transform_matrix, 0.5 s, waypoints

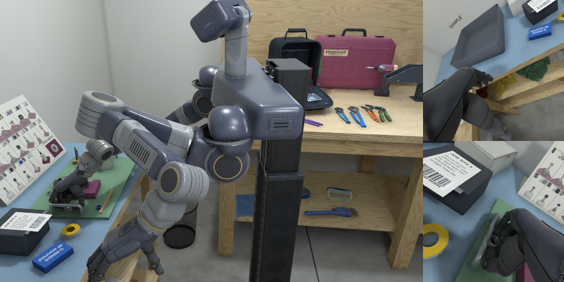R 565 -45 15, 2 19 -98, 100 -9 0, 16, tips 17 25 107, 17 69 108, 7 43 74, -10 40 66, -21 39 59. L 296 407 182, 0 0 -100, -100 0 0, 96, tips 15 12 123, 21 -106 124, 4 -106 125, -13 -107 122, -28 -104 102. Base. Camera 180 924 699, -8 -90 -42, -100 9 1
right matrix: 0.085 0.996 0.015 0.565 0.978 -0.086 0.191 -0.045 0.192 -0.001 -0.981 0.015; gripper: 0.016; thumb: 0.017 0.025 0.107; index: 0.017 0.069 0.108; middle: 0.007 0.043 0.074; ring: -0.010 0.040 0.066; little: -0.021 0.039 0.059
left matrix: 0.000 -1.000 -0.002 0.296 -1.000 0.000 0.001 0.407 -0.001 0.002 -1.000 0.182; gripper: 0.096; thumb: 0.015 0.012 0.123; index: 0.021 -0.106 0.124; middle: 0.004 -0.106 0.125; ring: -0.013 -0.107 0.122; little: -0.028 -0.104 0.102
base: 0.000 0.000 0.000

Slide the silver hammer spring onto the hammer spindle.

right matrix: 0.092 0.996 0.017 0.565 0.977 -0.094 0.194 -0.045 0.194 -0.001 -0.981 0.015; gripper: 0.009; thumb: 0.017 0.030 0.107; index: 0.018 0.063 0.108
left matrix: 0.000 -1.000 -0.001 0.296 -1.000 0.000 0.001 0.407 -0.001 0.001 -1.000 0.183
